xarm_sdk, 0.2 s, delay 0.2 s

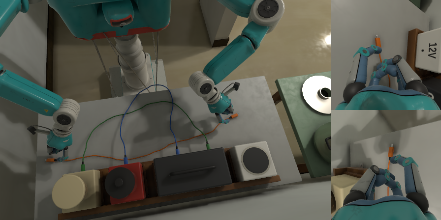R 578 -299 53, 44 -51 -74, -45 59 -67, 0, tips 0 16 97, 22 0 123, 0 -16 73, -22 0 123. L 531 372 50, 37 57 -74, 38 63 68, 0, tips 0 -16 97, 22 0 123, 0 16 73, -22 0 123. Base. Camera 744 79 840, -33 6 -94, 16 99 1
right.set_servo_cartesian([578.3, -299.3, 52.8, -137.8, 1.7, -141.5])
right.set_gripper_position(0)
right.move_thumb(0.0, 16.0, 97.0)
right.move_index(21.8, 0.0, 123.4)
right.move_middle(0.0, -15.8, 73.2)
right.move_ring(-21.7, 0.0, 123.1)
left.set_servo_cartesian([530.8, 371.9, 50.4, 137.4, 1.0, 148.1])
left.set_gripper_position(0)
left.move_thumb(0.0, -16.0, 97.4)
left.move_index(21.6, 0.0, 123.3)
left.move_middle(0.0, 16.0, 73.0)
left.move_ring(-21.9, 0.0, 122.9)
base.move(0.0, 0.0, 0.0)

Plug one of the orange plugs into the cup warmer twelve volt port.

right.set_servo_cartesian([568.5, -291.5, 46.8, -139.4, 1.2, -171.4])
right.move_thumb(0.0, 23.3, 85.1)
right.move_index(21.7, 0.0, 123.4)
right.move_middle(0.0, -17.1, 79.2)
right.move_ring(-21.6, 0.0, 123.2)
left.set_servo_cartesian([523.5, 362.7, 45.9, 138.7, 0.4, 176.0])
left.set_gripper_position(3)
left.move_thumb(0.0, -23.8, 84.1)
left.move_index(22.2, 0.0, 123.0)
left.move_middle(0.0, 17.0, 78.4)
left.move_ring(-22.3, 0.0, 122.6)
